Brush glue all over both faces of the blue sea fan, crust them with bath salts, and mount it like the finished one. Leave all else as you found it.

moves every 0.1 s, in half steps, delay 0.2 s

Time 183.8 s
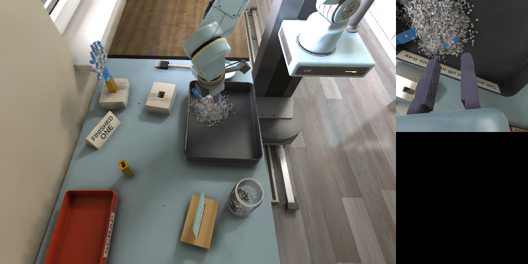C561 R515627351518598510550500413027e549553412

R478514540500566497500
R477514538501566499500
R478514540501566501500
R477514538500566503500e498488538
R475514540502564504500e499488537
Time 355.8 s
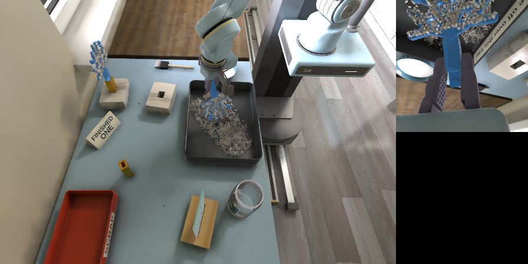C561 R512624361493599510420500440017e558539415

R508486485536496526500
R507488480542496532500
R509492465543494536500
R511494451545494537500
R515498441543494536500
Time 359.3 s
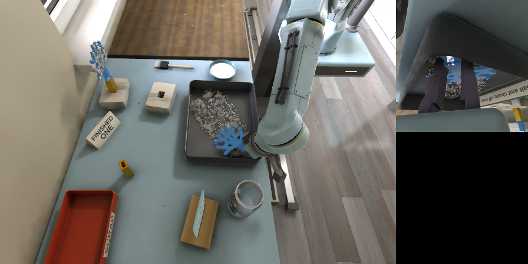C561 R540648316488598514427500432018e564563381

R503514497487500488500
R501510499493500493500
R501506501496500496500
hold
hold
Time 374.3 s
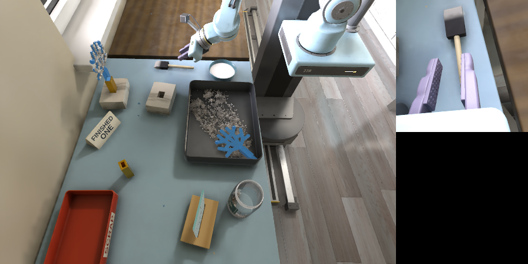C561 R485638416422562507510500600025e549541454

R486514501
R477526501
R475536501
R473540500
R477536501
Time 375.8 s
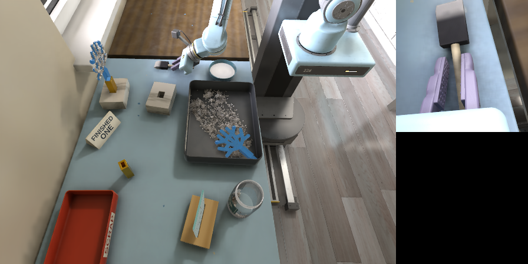C561 R476652415422562508510500599017e539554453

hold
hold
R500494500
R500488500
R501478499500500497500
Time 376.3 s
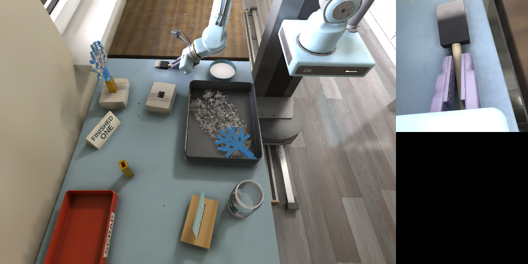C561 R476652415422562508510500599009e540554453

R507470498
R522462496498504493500
R539460492498508490500e531456495
R561460485498512487500e538450491
R581462481498514485500e544446483
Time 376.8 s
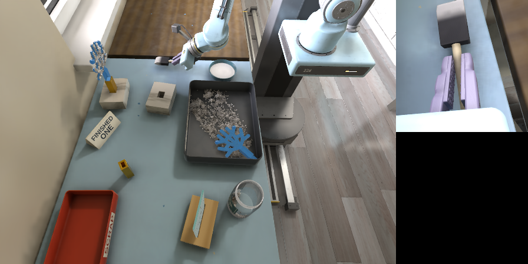C561 R480644415425565509512501599009e545545452

R595464477496516480500e547446480
R602468476495520479500e546448482
R605478475494520476500e540456485
R606486477491518474500e536466492
R605494475488518471500e528474498
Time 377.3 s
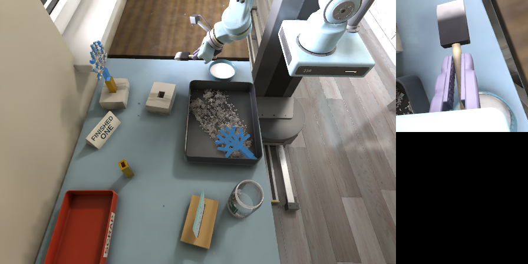C561 R501635410436576515525501597009e555534449

R605500475490520469500e519484503
R592506478491518471500
R578512481489514474500
R554516487490510481500
R535522491494506486500
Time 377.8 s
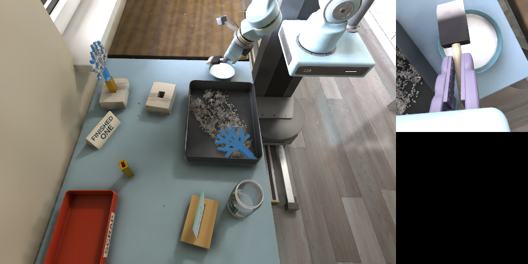C561 R531634404463591517542500591009e562527448

R515526495495504490500
R504528498
R499522501500500497500
R500516500
R500510500499500499500e488510505
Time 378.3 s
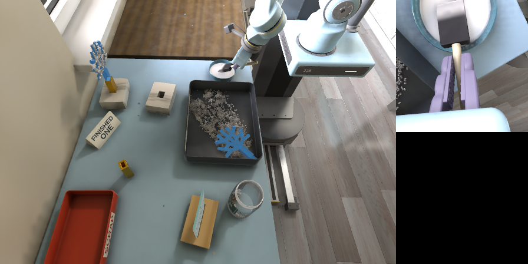C561 R538641402473595514546500589009e558531448

hold
hold
hold
hold
R500494500
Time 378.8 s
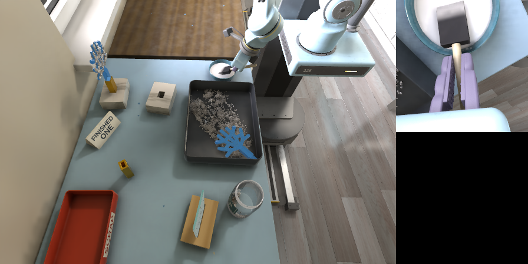C561 R537642402474596513546500589009e556532449

R500486500
R499476499
R498468496
R498456485500502497500
R498450466500506497500
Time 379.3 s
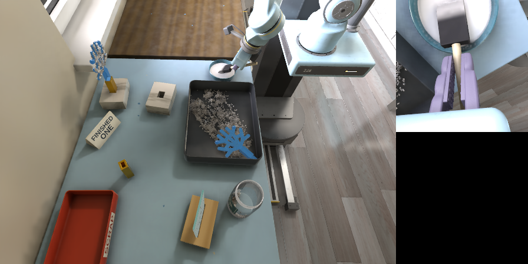C561 R537639402474596513546500589009e560529450

R495454442500510500500e508494475
R494462420500512500500e493508456
R493474405500514500500e482518439
R494484396500516500500e477528423
R493494387500516500500e475538414
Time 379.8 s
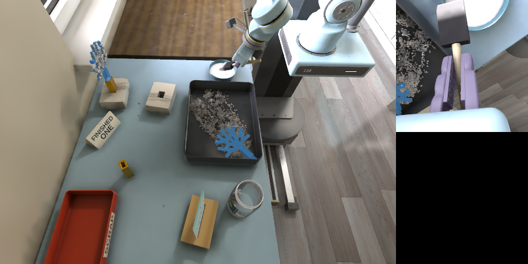C561 R536627387476596515553500585009e561529441

R492502386500516500500e478544408
R493506387500516500500e483548405
R492508389501518501500e489550404
R491514393500518503500e496554405
R491518396499516501500e500556409
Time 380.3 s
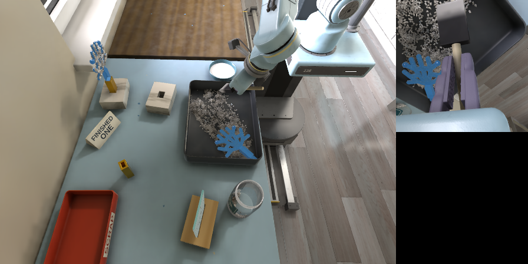C561 R535626360479596518564499577009e556538421

R493522411500512500500e503554422
R495524431500510500500e503548436
R496522456499506501500e503536457
R499516475499504501500
R499508489
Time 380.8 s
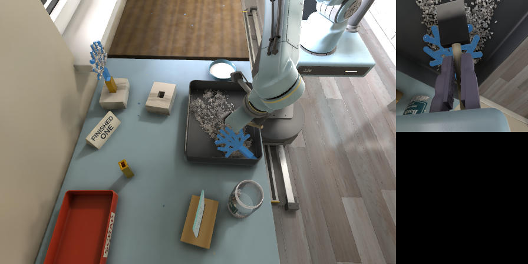C561 R534631333482596522575499566009e557554396

hold
hold
hold
hold
hold
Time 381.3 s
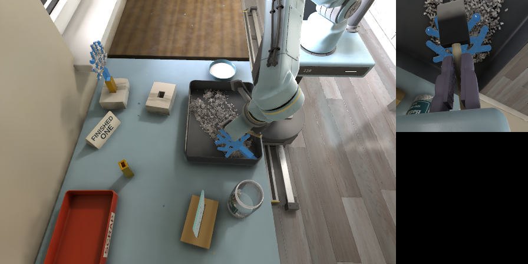C561 R534633331481596522576500565009e557556395

hold
hold
hold
hold
hold
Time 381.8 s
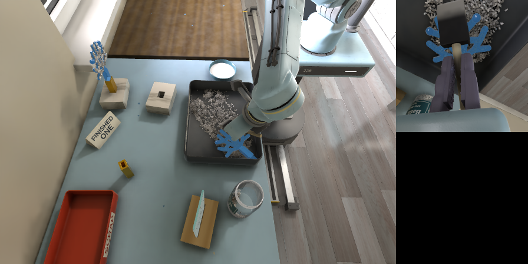C561 R534633331481596521576500566008e557555395

R499510501
R496520504500502500500
R496526504499502499500
R497526503497502497500
R499520501
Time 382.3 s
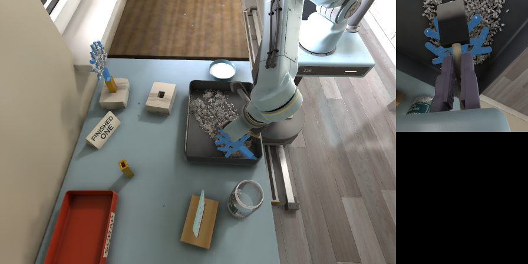C561 R533636331481596522576500565008e556557395

R500512500499500499500
R504504496499500499500
R508502491499500499500
R511500488497500497500
R511500488
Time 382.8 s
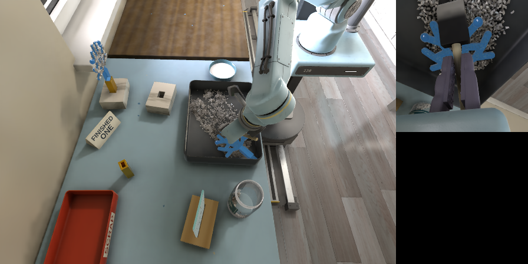C561 R533639331483597520576500564008e555559395

R509500490497500497500
R511502488
R508500488497500497500
R508500488
R509500490497500497500
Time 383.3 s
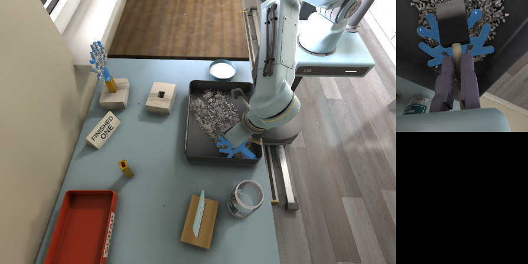C561 R536639328485597518576500564009e555559393

R511502488
R511502488497500497500
R511502488
R509500490497500497500
R508500488e496508499
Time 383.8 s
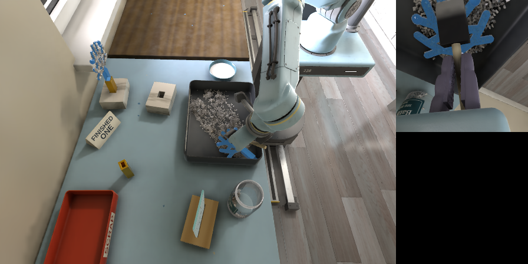C561 R538639325486598516576500564009e556560392

R508502488497500497500
R508502488
R511500488496500499500
R511500488
R509500490497500497500
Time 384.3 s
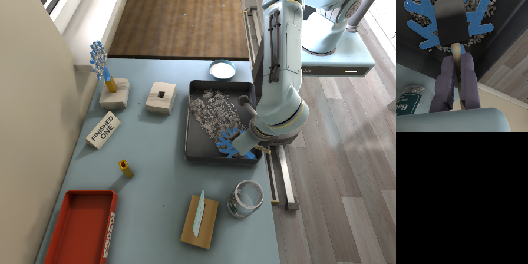C561 R541640322488598515576500564009e556562391

R509502487
R508500488
R509500490497500497500
R509502490
R509502490
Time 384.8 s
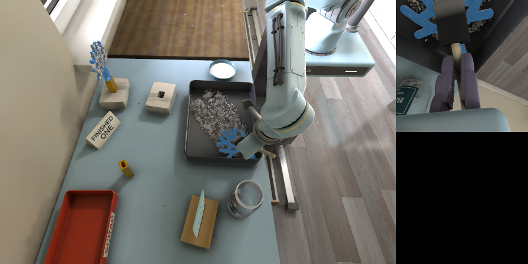C561 R544639319489599513576500565008e557562389

R511502488497500497500
R509500490
hold
R503500497
R497496500
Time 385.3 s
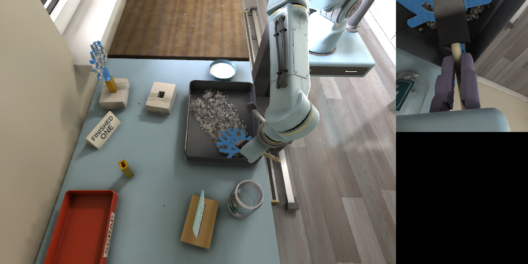C561 R546639316491599510576500564008e557563388

R497490503
R497486503
R497486503
R499492501
hold
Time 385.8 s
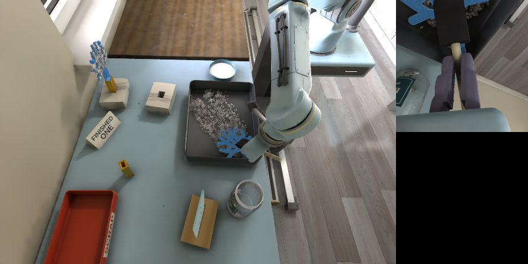C561 R546637316491599510576500564008e558562388

hold
hold
hold
hold
hold
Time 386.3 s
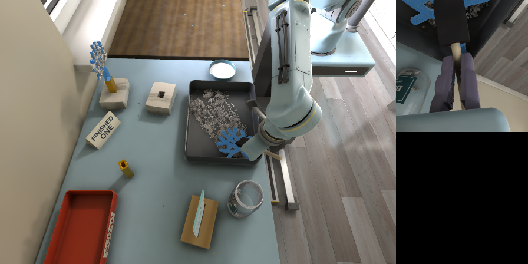C561 R546637317491599510576500564008e558561389

hold
hold
hold
R495500514500510500500
R490502529500522500500
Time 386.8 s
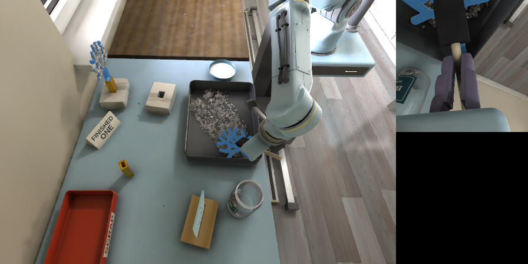C561 R546637316491599510576500564008e558561389

R488506535500526500500
R491512532499524499500
R496514520499514499500e483506519
R498510506499506499500e488510511
R500508492499510499500
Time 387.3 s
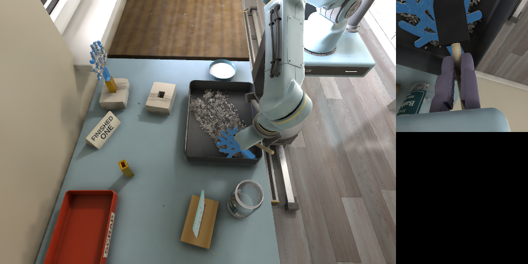C561 R543638323493599511586500550008e555559393

R499502486499518499500
R499502483497520497500
R498500482496520499500
R496500483496520499500
R496502483497520500500
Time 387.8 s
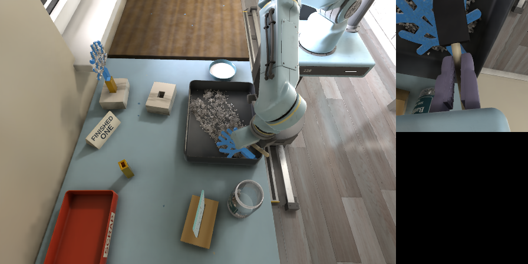C561 R543640321496599510593500537009e554563392

R496502483497522500500
R498502485497522500500
R496500486496520499500
R496500486496520499500
R495500485497522500500
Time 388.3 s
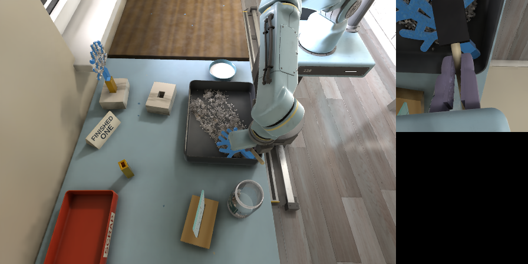C561 R542640317498600508598500518009e555565389

R496502486497522500500
R498502485497520500500
R498500487497518500500
R498500493499512499500
hold
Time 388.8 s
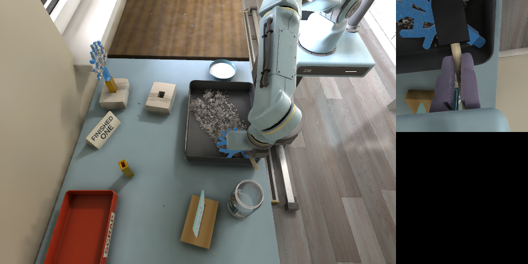C561 R541640313500600506600500498009e556567387

R499492501
R498480506503498500500
R498466517506496500500e501482511
R499456531506492500500e497468524
R497452554503484500500e492450549
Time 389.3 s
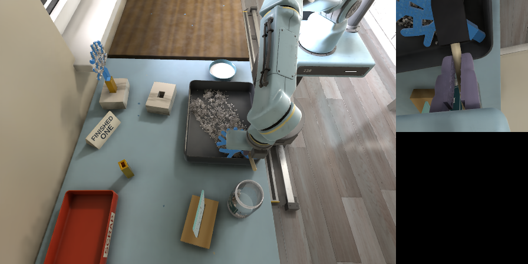C561 R541638313501600506600500495008e557566387

R497456572500478500500e487440569
R495470592499476499500e481440588
R496482606499474499500e479444602
R494492615499472499500e481452606
R493498619499470499500e488456607
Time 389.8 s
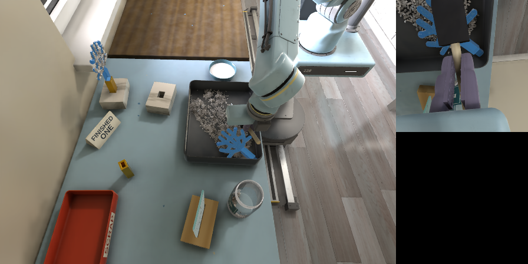C561 R540626332499600508599500513008e552550408

R493502619499472499500e495458605
R493502622500472500500e500462605
R493502619500472500500e507466603
R493502617499474499500e513472600
R492508614499476499500e513478594
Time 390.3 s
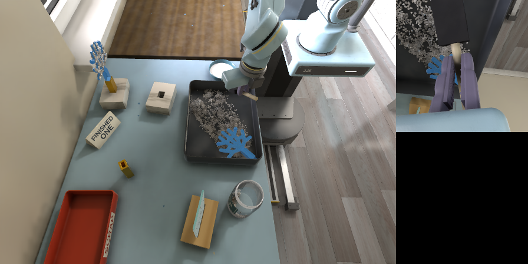C561 R537626365497600506592500539008e551539437

R493516604499478499500e511488584
R492526584499484499500e504500568
R491536567499490499500
R494542546499494499500
R497542527
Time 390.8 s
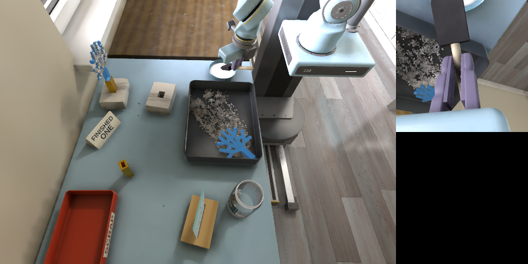C561 R535630390497600504583500556008e553536455

R498536511
R499528504
R500520500
R500514500
R500508500
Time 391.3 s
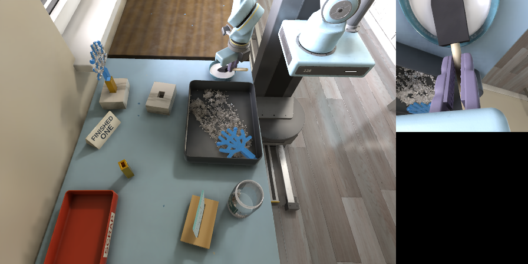C561 R534640398498600503581500558008e550540459

R500504500
hold
hold
hold
R500494500
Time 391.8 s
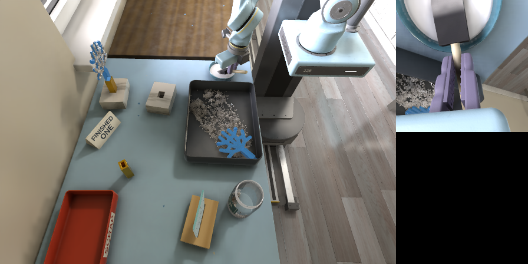C561 R534642398497600503582500558008e549541458

R500488500
R500476497e507492507
R498466493
R499456483500498500500
R499450465500496500500
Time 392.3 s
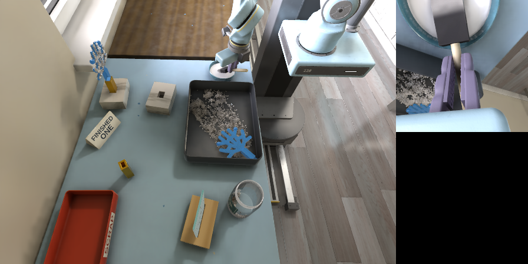C561 R534639397497600503581500558008e550540459

R498456442501494501500
R495462421503492500500e491504447
R496476405501490499500
R494488396500490500500
R495496391500490500500
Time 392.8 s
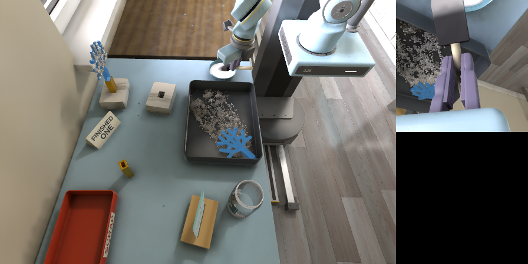C561 R534627382497600504578500562008e551538448

R495500388499488501500e482538412
R492506389499488501500e483544410
R495508388500488500500e490544406
R495514391500490500500e496546405
R496520400499490501500e501548412
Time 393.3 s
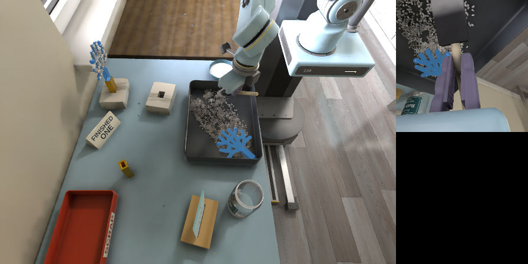C561 R532626352497600504571500570008e548548423

R495524418499492501500e504544426
R496524435500494500500e505540440
R496522459500496500500e502530462
R497520476
R498518490499498501500
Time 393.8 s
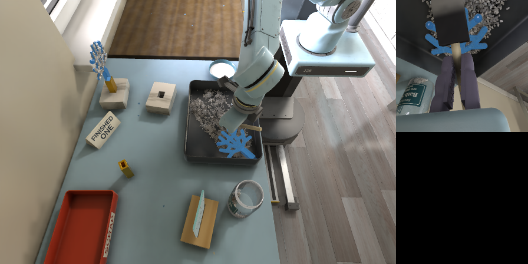C561 R532631331497600504566499575008e548557406

R500520497
R500522500499500499500
R501524501
R500520500497500497500
R500512500
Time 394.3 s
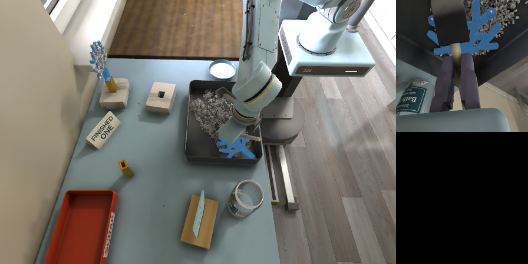C561 R532637327497600503565500576008e548562403

R503504497499500499500
R509502492499500499500
R512502489497500497500
R512500489
R512500489498500496500
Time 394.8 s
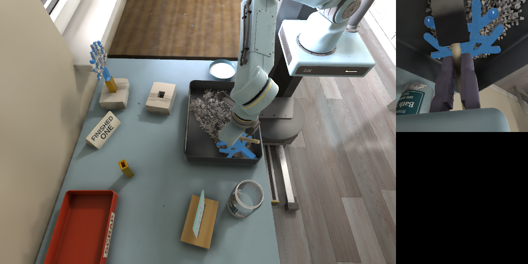C561 R532640327498600501565500576009e547563403

R512500489
R511502491497500497500
R511500491
R511500491497500497500
R512500489
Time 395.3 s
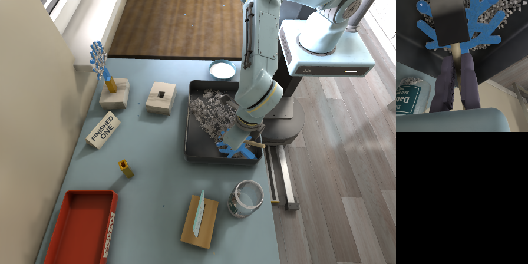C561 R536640324500600500565500576009e547564401

R511502491498500496500
R512502489
R512502489497500497500
R512502489e497510497
R509500492497500497500
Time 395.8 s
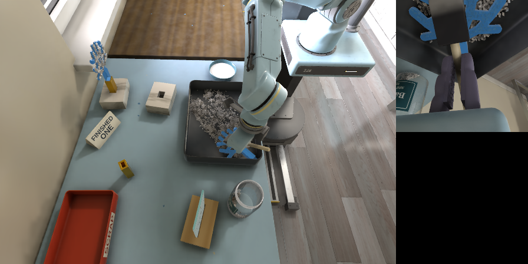C561 R539640321503600498565500576009e548565400

R509500490
R512500489498500496500
R512502489
R511500491499500499500
R511500491497500497500
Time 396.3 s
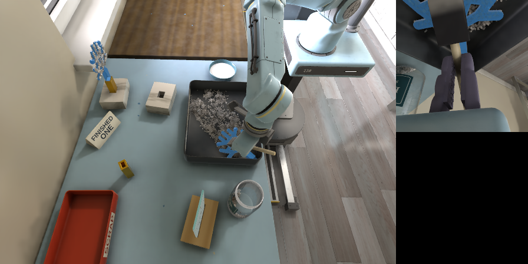C561 R542640319505600496565500576009e548566398

R511500491
R509502490497500497500
R512502489
R511502491
R512500489497500497500
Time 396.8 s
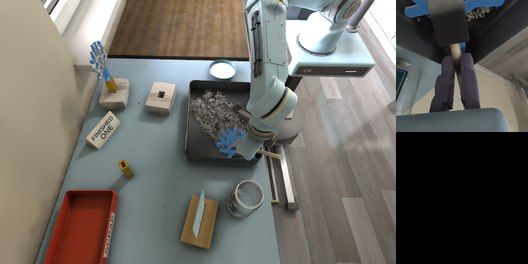C561 R545640316506600494565500576009e549567397

R511500491
hold
hold
R497496500
R497490500
